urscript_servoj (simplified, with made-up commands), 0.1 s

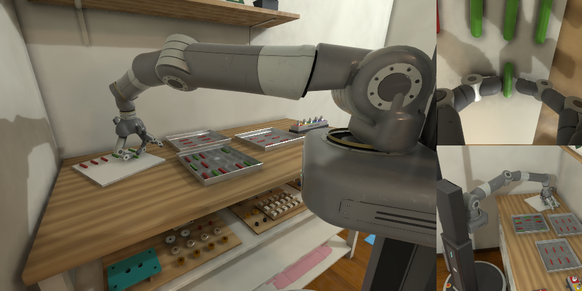R joints -8 79 -56 43 32 80 52, 836 -162 18, 12 -9 -99, -22 -97 7, 18, tips 0 -23 158, 30 125 157, 0 18 160, -30 125 157. Torso joints 761. Base. Camera 177 454 332, 37 -87 -32, -92 -38 -3
servoj([-0.1321, 1.3738, -0.9804, 0.7524, 0.5659, 1.4014, 0.9021])
rq_move(225)
set_thumb([0.000, -0.023, 0.158])
set_index([0.030, 0.125, 0.157])
set_middle([0.000, 0.018, 0.160])
set_ring([-0.030, 0.125, 0.157])
set_torso([0.761])
set_base([0.000, 0.000, 0.0000])

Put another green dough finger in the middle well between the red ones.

servoj([-0.1319, 1.3775, -0.9787, 0.7523, 0.5693, 1.3953, 0.9050])
rq_move(238)
set_thumb([0.000, -0.019, 0.158])
set_index([0.030, 0.124, 0.157])
set_middle([0.000, 0.013, 0.160])
set_base([0.000, 0.000, -0.0005])
